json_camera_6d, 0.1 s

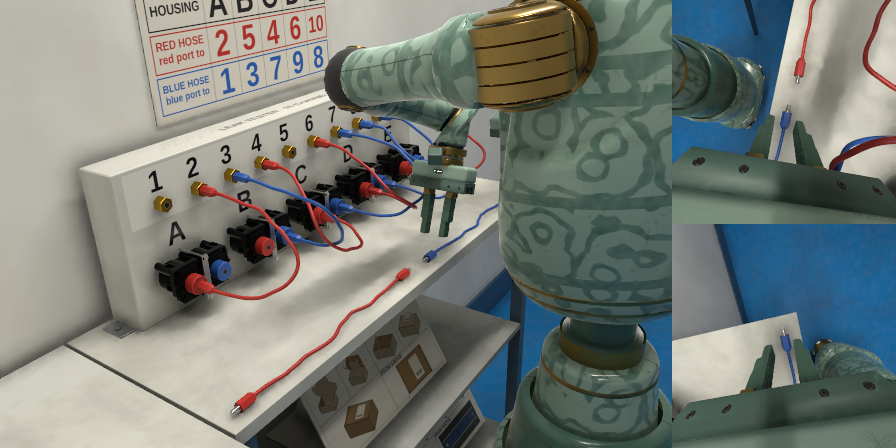R 423 -141 1481, 19 82 54, 80 19 -57, 27. L 184 9 1190, -14 98 13, -80 -19 58, 27. Base. Camera 554, -6 -92 -40
{"right": {"position": [0.423, -0.141, 1.481], "rotation": [0.574, -0.543, 0.613, 0.796, 0.195, -0.573], "gripper": 0.027}, "left": {"position": [0.184, 0.009, 1.190], "rotation": [-0.589, 0.018, -0.808, -0.796, -0.190, 0.575], "gripper": 0.027}, "base": [0.000, 0.000, 0.000]}

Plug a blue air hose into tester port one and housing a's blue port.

{"right": {"position": [0.424, -0.122, 1.489], "rotation": [0.573, -0.542, 0.614, 0.798, 0.199, -0.569], "gripper": 0.027}, "left": {"position": [0.185, 0.021, 1.195], "rotation": [-0.591, 0.023, -0.806, -0.794, -0.193, 0.576], "gripper": 0.027}, "base": [0.000, 0.000, 0.000]}
